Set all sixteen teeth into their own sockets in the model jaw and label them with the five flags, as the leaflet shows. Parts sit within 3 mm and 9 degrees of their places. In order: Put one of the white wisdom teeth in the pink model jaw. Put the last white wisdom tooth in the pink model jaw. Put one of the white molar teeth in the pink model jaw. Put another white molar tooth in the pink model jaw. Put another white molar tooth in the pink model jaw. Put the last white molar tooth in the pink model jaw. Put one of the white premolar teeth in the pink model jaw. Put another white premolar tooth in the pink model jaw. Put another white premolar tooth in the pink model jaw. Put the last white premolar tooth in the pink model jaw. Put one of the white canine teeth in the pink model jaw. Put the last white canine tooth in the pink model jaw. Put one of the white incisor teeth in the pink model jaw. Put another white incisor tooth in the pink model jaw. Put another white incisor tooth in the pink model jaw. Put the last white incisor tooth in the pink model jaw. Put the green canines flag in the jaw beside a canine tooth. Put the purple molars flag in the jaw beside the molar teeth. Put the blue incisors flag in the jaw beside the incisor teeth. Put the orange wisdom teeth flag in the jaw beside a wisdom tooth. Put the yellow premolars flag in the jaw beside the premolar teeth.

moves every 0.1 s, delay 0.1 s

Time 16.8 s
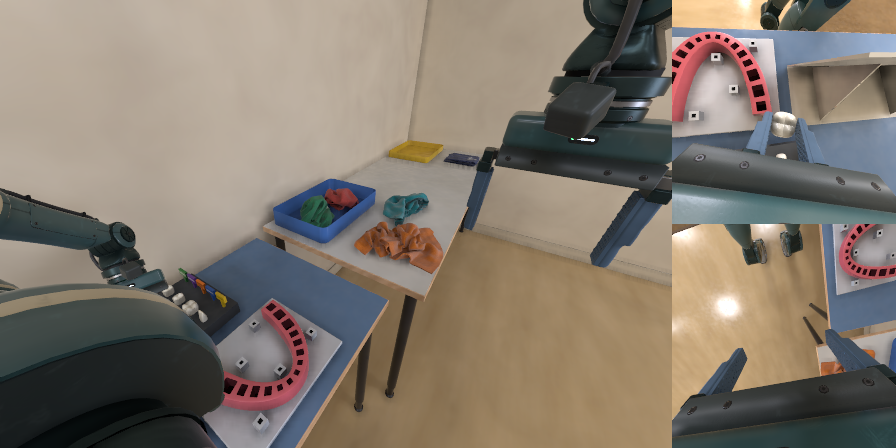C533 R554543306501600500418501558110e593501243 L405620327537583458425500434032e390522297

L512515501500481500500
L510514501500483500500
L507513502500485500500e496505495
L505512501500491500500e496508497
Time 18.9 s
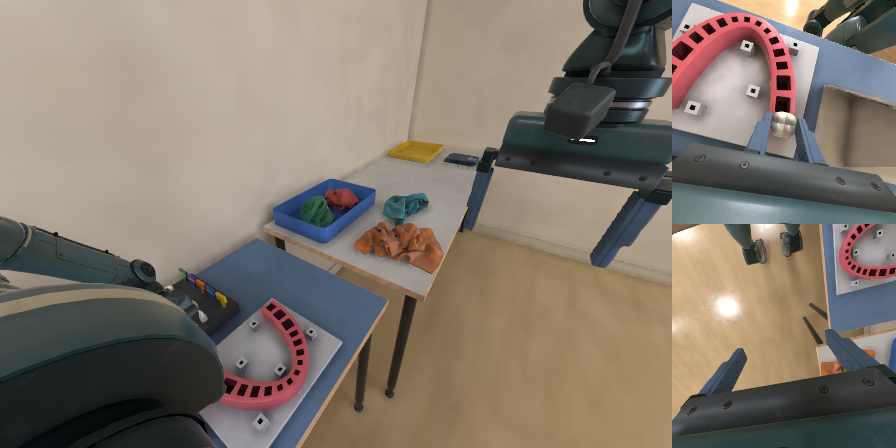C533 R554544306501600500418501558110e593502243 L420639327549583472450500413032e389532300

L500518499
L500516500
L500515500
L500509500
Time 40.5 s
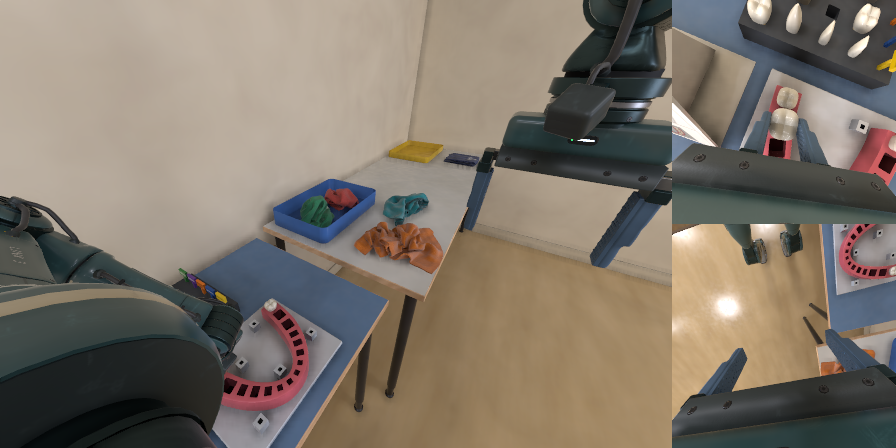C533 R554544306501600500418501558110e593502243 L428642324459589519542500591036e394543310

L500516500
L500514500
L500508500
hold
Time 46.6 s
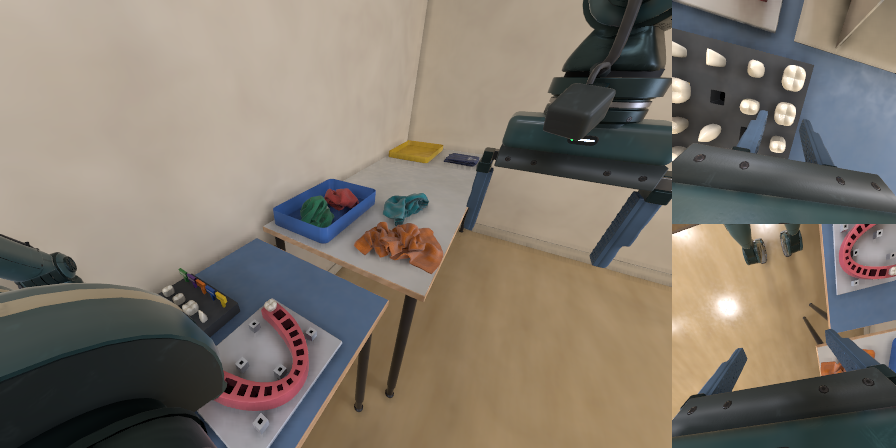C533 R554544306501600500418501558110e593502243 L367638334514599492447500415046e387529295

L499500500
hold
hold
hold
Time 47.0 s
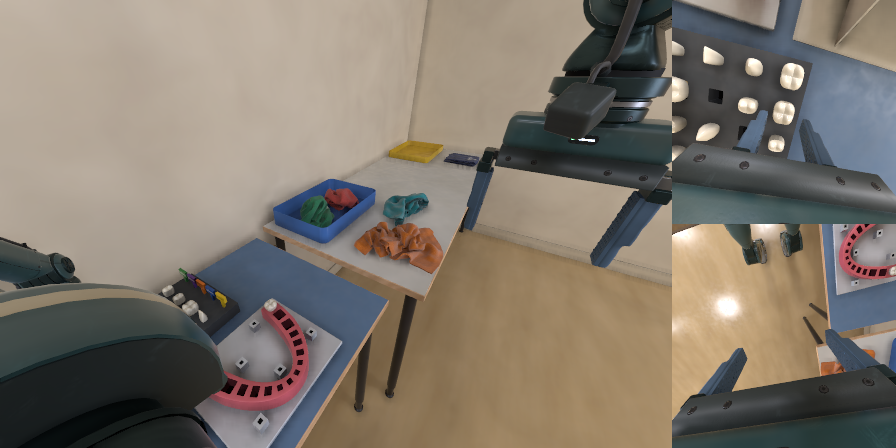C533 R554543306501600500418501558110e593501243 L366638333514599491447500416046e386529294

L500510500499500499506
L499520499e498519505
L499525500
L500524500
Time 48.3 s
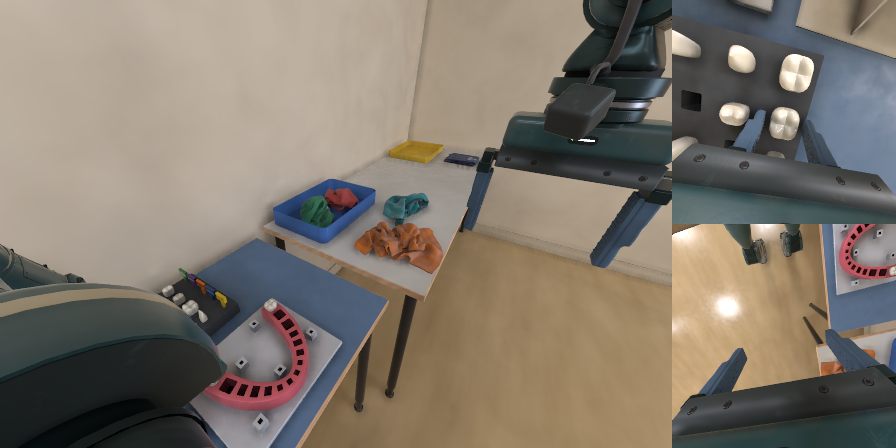C533 R554544306501600500418501558110e593502243 L366652333515598491447500416047e387540300

hold
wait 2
L500499500
L500492500
L500483500
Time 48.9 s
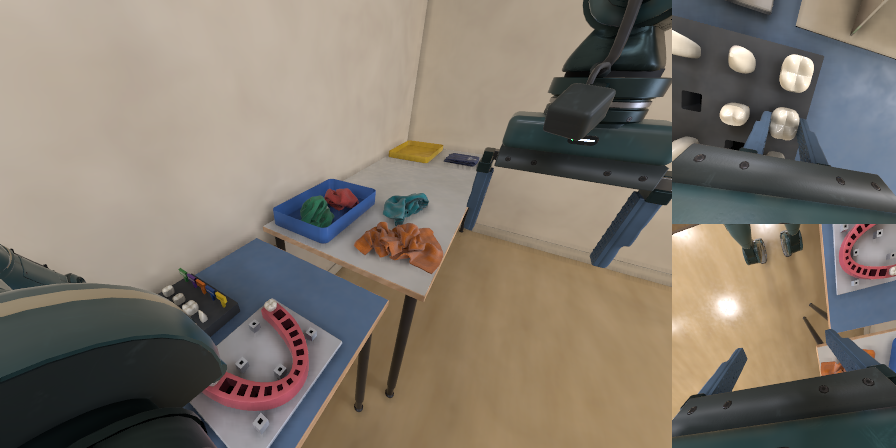C533 R554544306501600500418501558110e593502243 L366651333515598491447500416036e387540300

L499474500
L501468500
L506466502
L511468504499502500500
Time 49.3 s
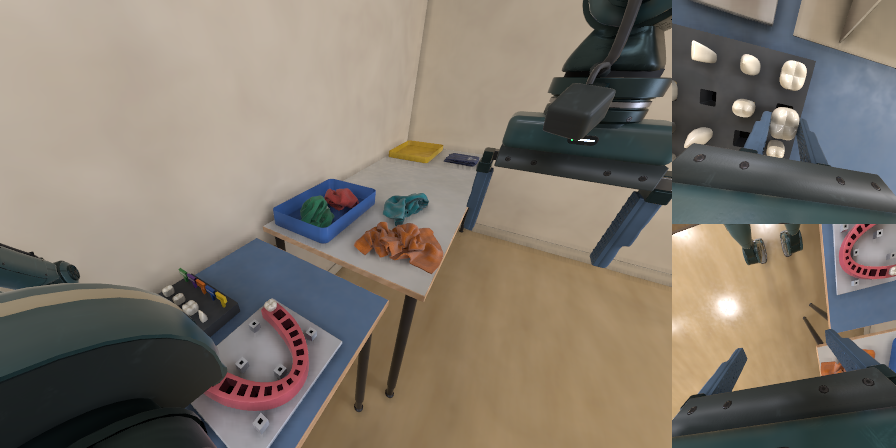C533 R554544306501600500418501558110e593502243 L366641333515598491447500415036e386533294

L518475508
L525483511500502499500
L533490513500502499500
L538496515500502500500
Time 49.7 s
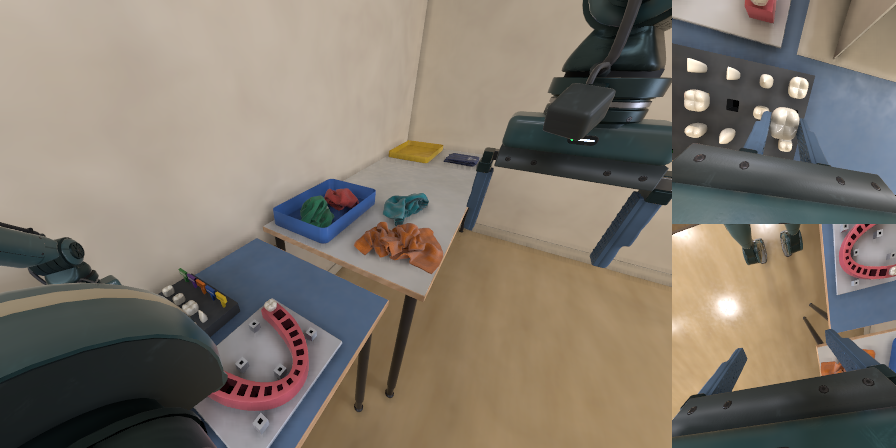C533 R554544306501600500418501558110e593502243 L374630336515598490444500417036e386525291

L544499518500503500500
L547500520500503499500
L549500520500503499500
L548500520500503500500
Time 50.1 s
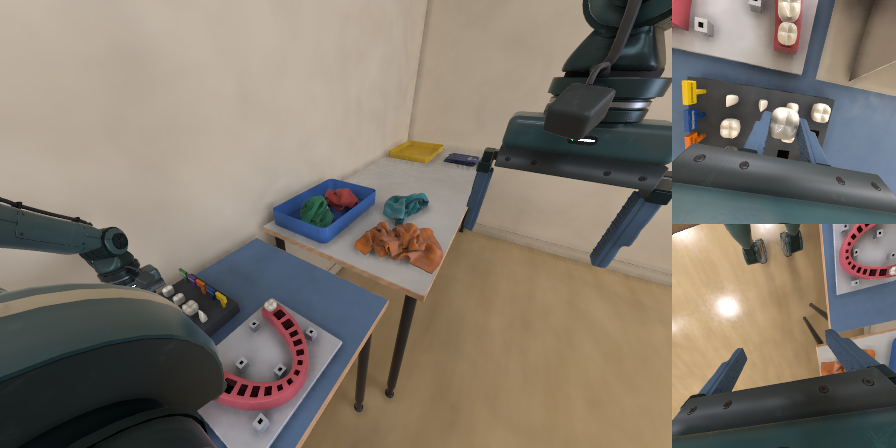C533 R554544306501600500418501558110e593501243 L392629344514598489441500419036e388524295

L548500520500503500500
L548500520500503500500
L549500520500503500500
L548500520501503500500
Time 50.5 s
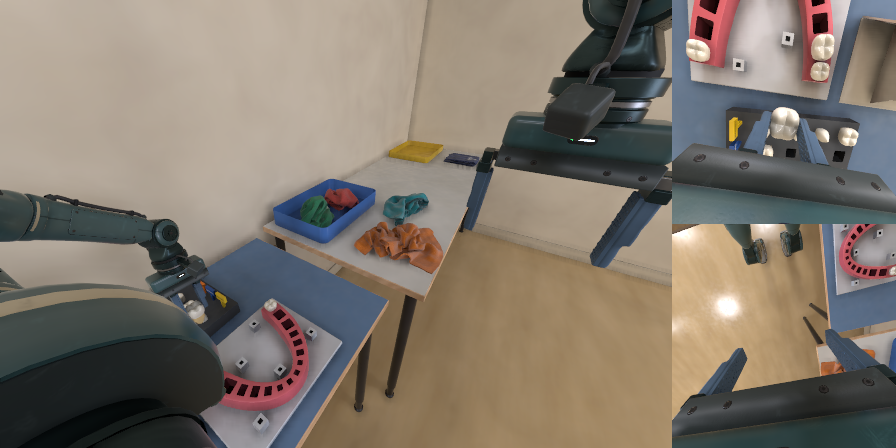C533 R554544306501600500418501558110e593501243 L414629353514598488437499422036e390530301

L549500520501503499500
L549500520500503499500
L548500520500503500500
L547501520500503500500
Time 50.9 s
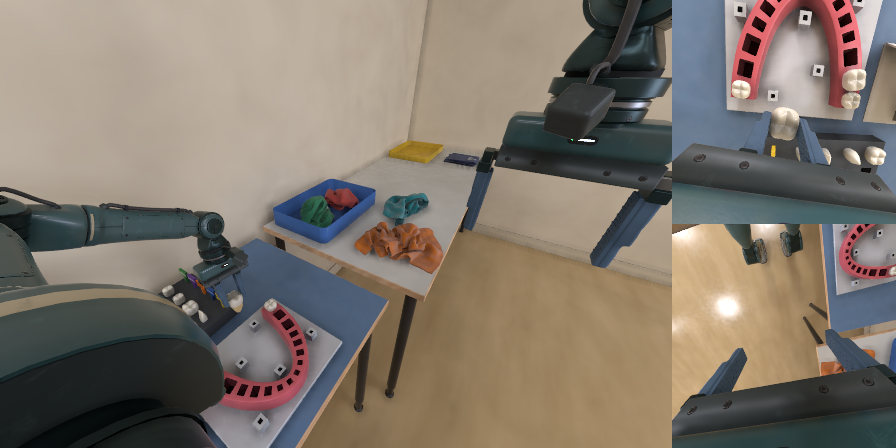C533 R554544306501600500418501558110e593501243 L435629362514598488434500425036e393544309

L542503517501503500500
L533506513
L519508508500501500500
L508508503
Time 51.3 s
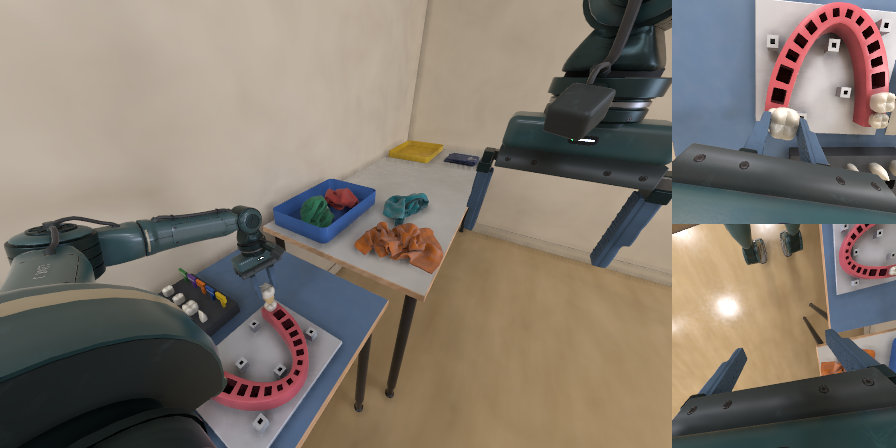C533 R554544306501600500418501558110e593501243 L453630369513598488431500427036e402559317

L502506501
L500503500
L500502500
hold
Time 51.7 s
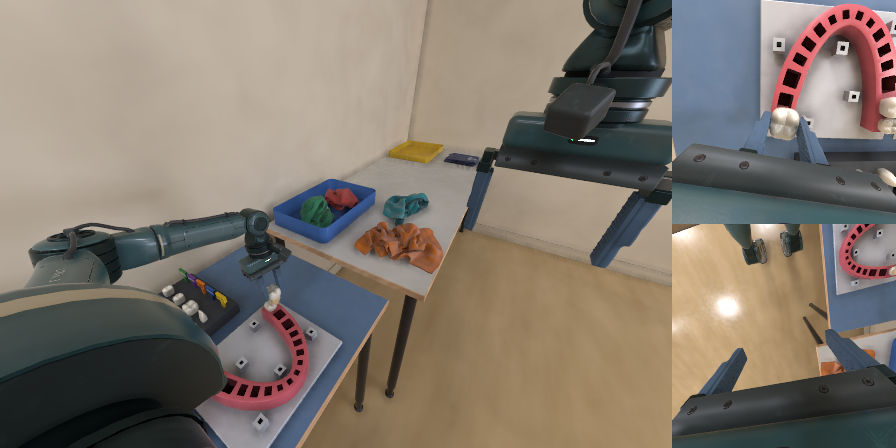C533 R554544306501600500418501558110e593502243 L455633370513598487431500428036e404562319

hold
hold
hold
L505502494
L509505490
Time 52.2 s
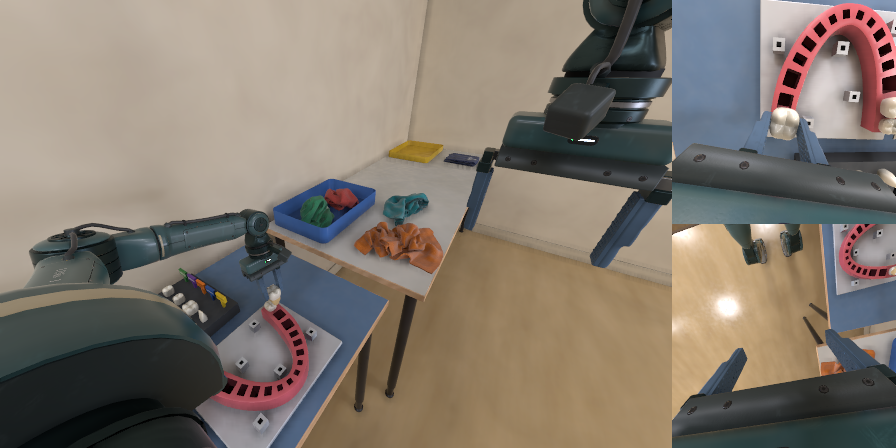C533 R554544306501600500418501558110e593502243 L455633370513598487431500428036e404562319

L507510492
L504513496
L501517498
L500520499
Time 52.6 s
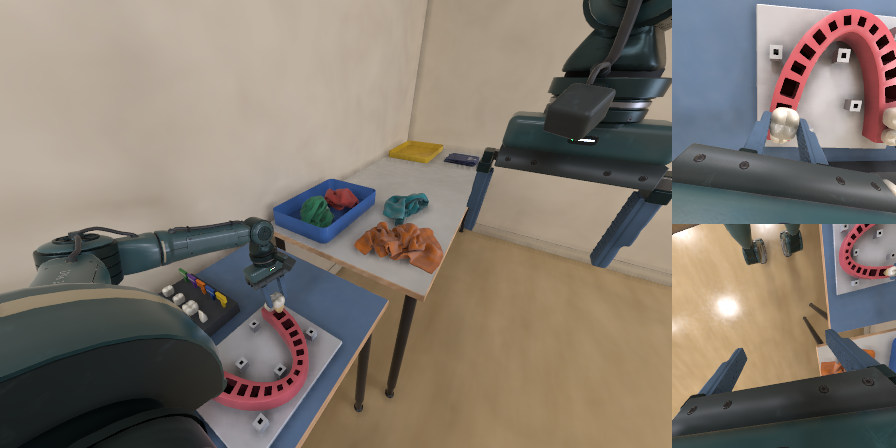C533 R554544306501600500418501558110e593502243 L458638367513598487431500428036e404563319

L500520500
L501519500
L500517500
L500514500
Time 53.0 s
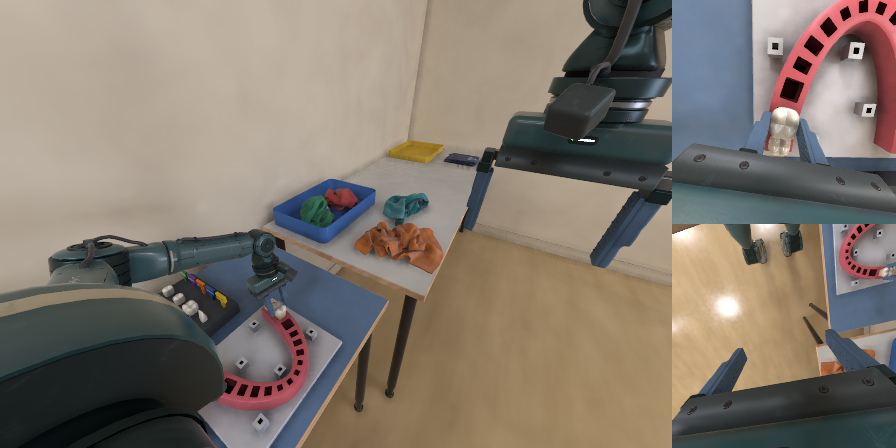C533 R554544306501600500418501558110e593502243 L458647367513598487431500428036e406567319

L500508500
hold
hold
hold
L500502499500500500510
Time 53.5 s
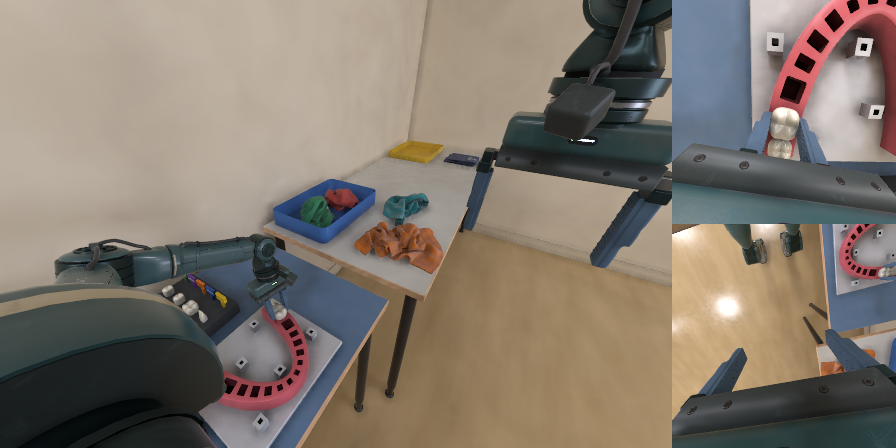C533 R554544306501600500418501558110e593502243 L458649367513598488431500428036e407569319

hold
hold
hold
L500495500
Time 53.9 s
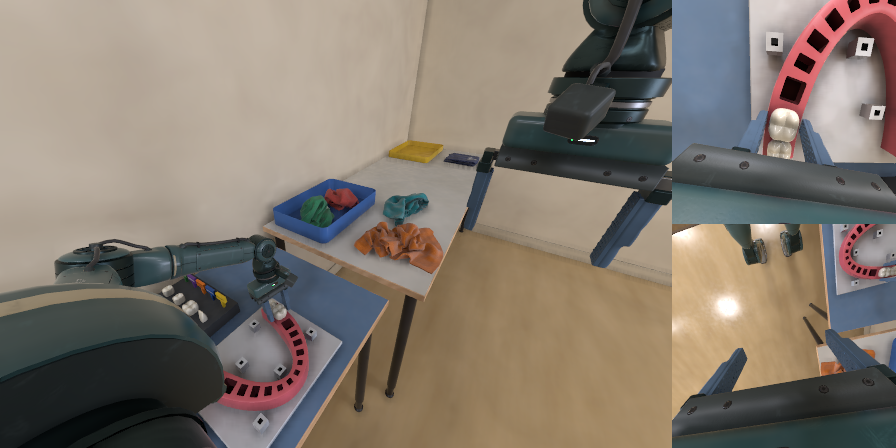C533 R554544306501600500418501558110e593502243 L458650367513598488431500428046e407569319

L500486501
L499479501
L498478500
L490481501500499501500
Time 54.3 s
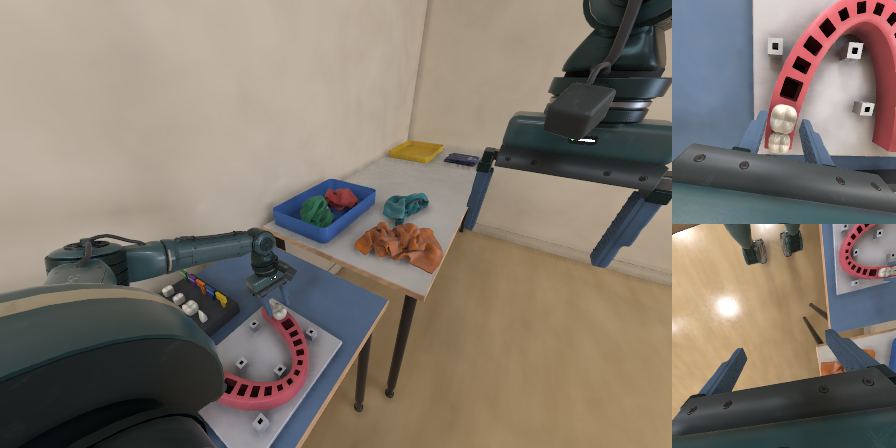C533 R554544306501600500418501558110e593502243 L458643367513598488431500428046e406566319

L478486502501498502500
L465492503502497502500
L454496504502496502500
L448499504502495503500
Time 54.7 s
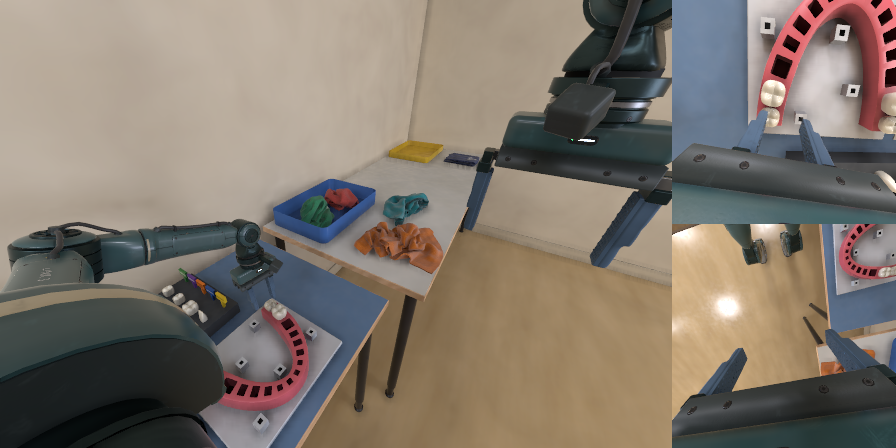C533 R554544306501600500418501558110e593502243 L446638368511599490433500425046e401559316

L447500504503495504500
L446500505503495504500
L446500505503495503500
L446501505503495503500
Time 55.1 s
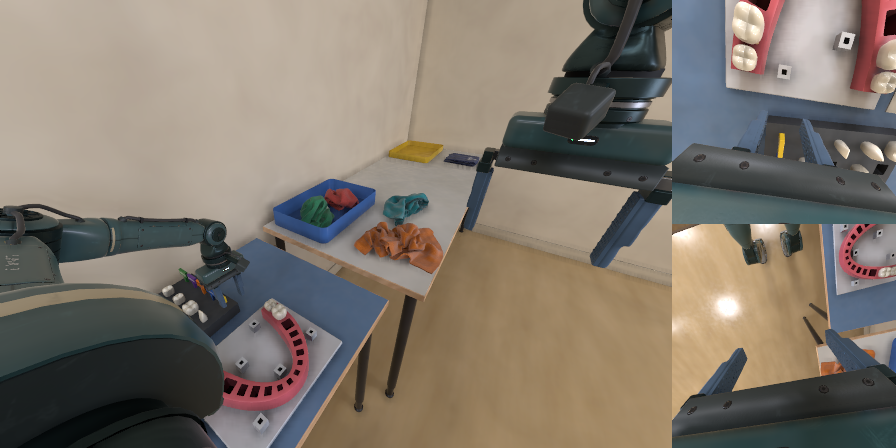C533 R554544306501600500418501558110e593502243 L423638370506600495439500421046e395549312

L446501504502495504500
L448500504502496504500
L453500504502496503500
L464500503502497503500
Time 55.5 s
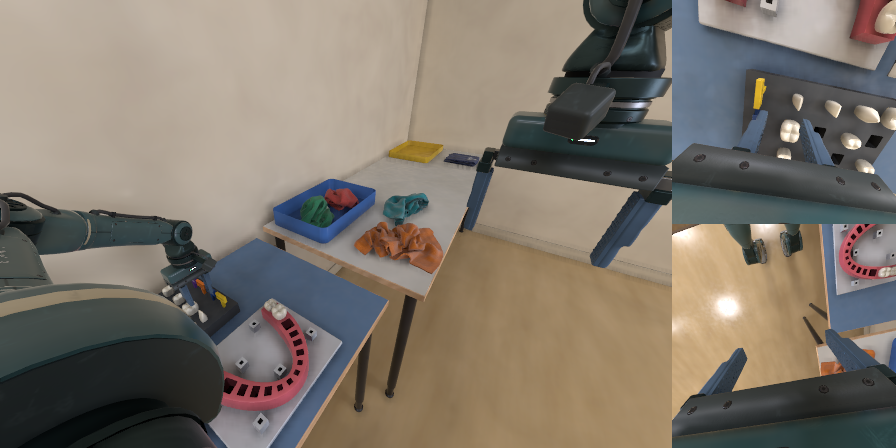C533 R554544306501600500418501558110e593502243 L400638372501600499445500417046e393543309

L477500502
L488500501
L495500500
L497500500
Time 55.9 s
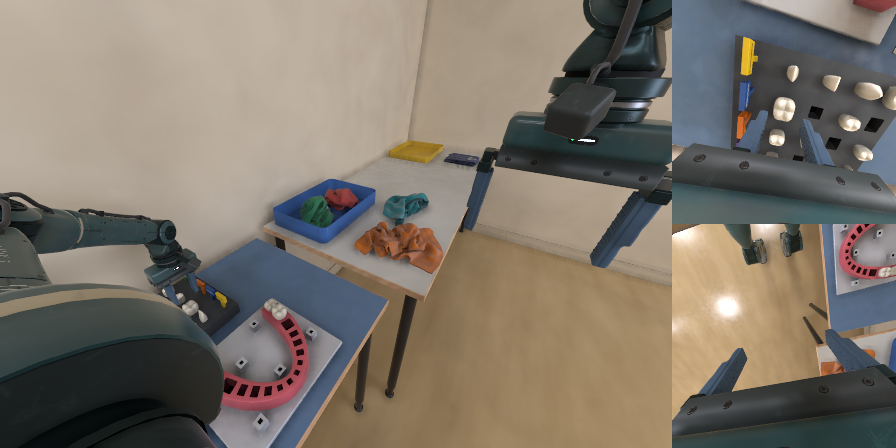C533 R554544306501600500418501558110e593502243 L391638372499600500446500416046e393542309

hold
hold
hold
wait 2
L501510500500499499506
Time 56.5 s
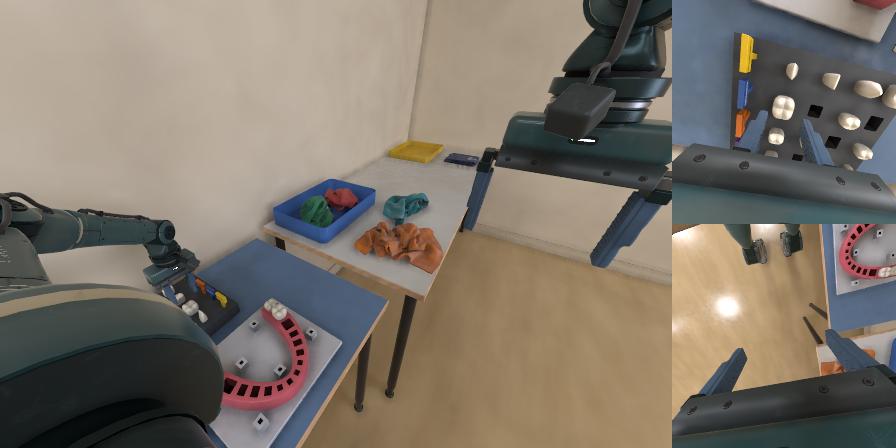C533 R554544306501600500418501558110e593502243 L390638372499600500446500416046e393543309

L501521501
L501526500
L500525500
L500521500
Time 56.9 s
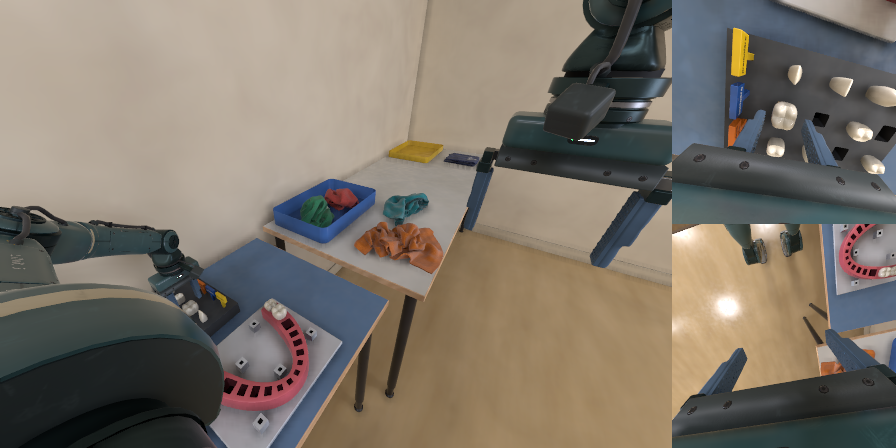C533 R554544306501600500418501558110e593501243 L391646372500600500447500415052e394548310

L500515500
L500508500
hold
hold
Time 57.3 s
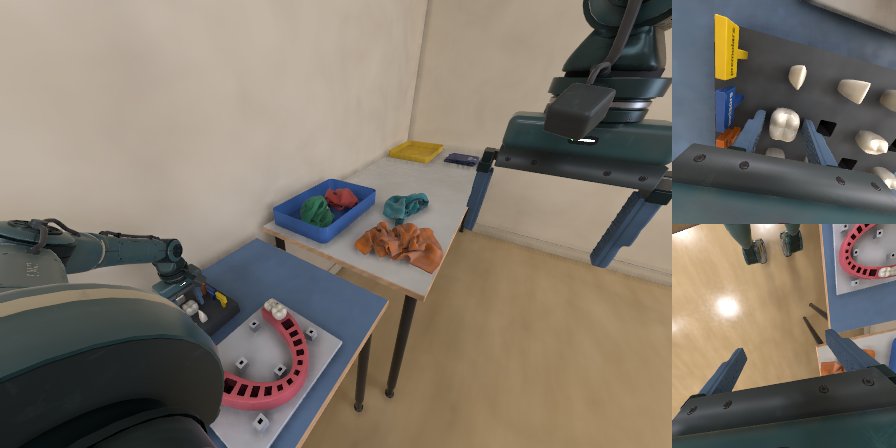C533 R554544306501600500418501558110e593502243 L391652373500600500447500415052e395553312

hold
L500500500500500500480
hold
hold
hold
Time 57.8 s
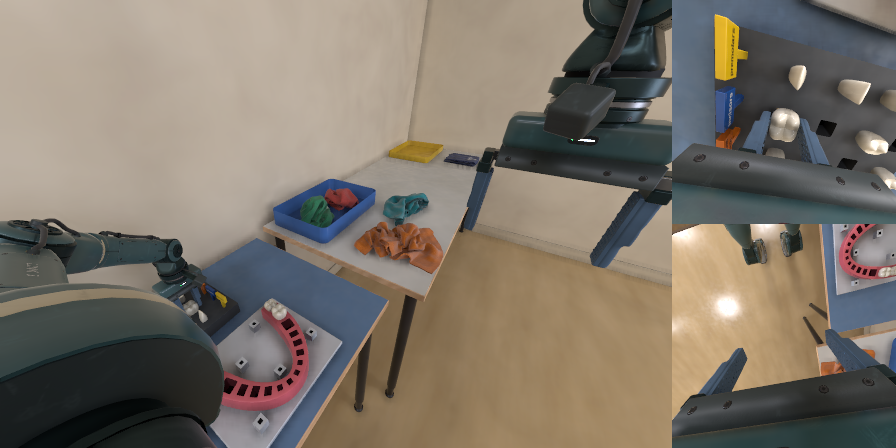C533 R554544306501600500418501558110e593502243 L391652373500600500447500415036e395553312

hold
hold
L500495500
L500487500
L500478500
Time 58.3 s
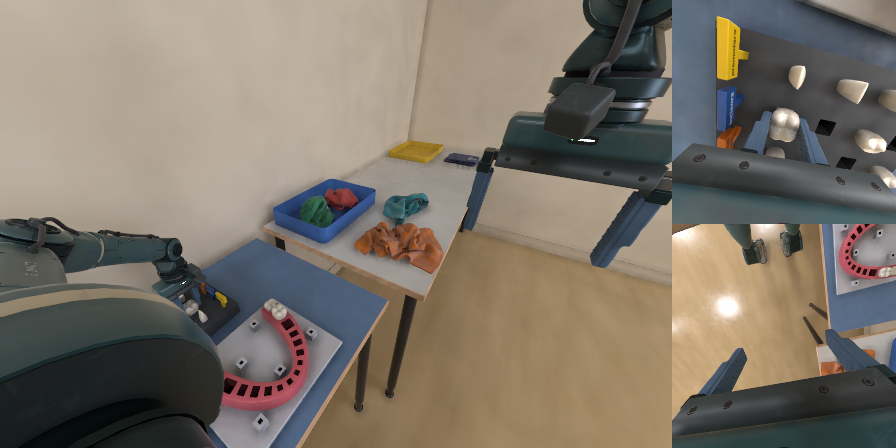C533 R554544306501600500418501558110e593502243 L391651372500600500447500415035e395553311

L500470500
L502467499
L505468497500498500500
L511473493499497499500e495479491
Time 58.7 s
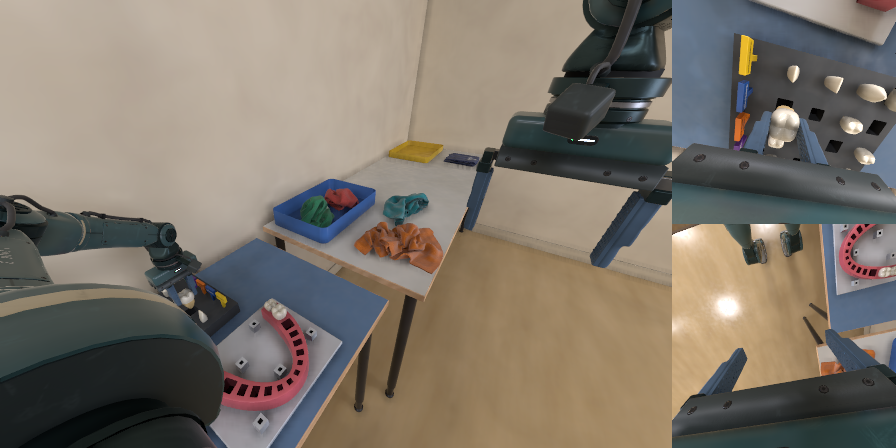C533 R554544306501600500418501558110e593502243 L391638372500600500447500415035e393544309

L517478489499497499500
L523485485500497500500
L528491481500496500500
L535496476500496500500
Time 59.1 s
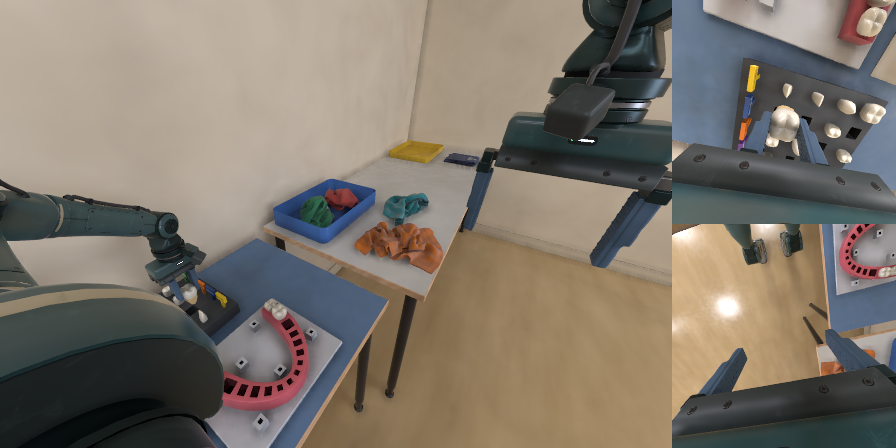C533 R554544306501600500418501558110e593502243 L400629367500600500452500412035e392534305

L539498471500496500500
L540499467499495500500
L538500464499494500500
L534500462500495500500
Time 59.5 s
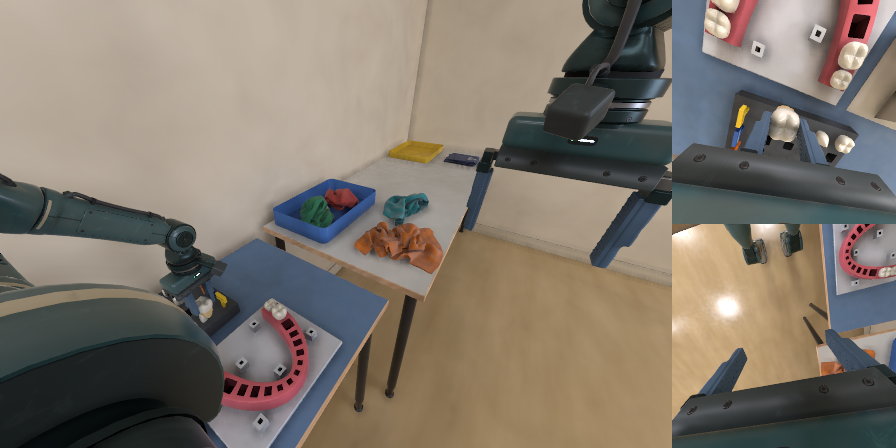C533 R554544306501600500418501558110e593502243 L416629354500600500458500409035e392526303

L530500460500495499500
L527500456499495499500
L524500454499495500500
L521501456500495500500
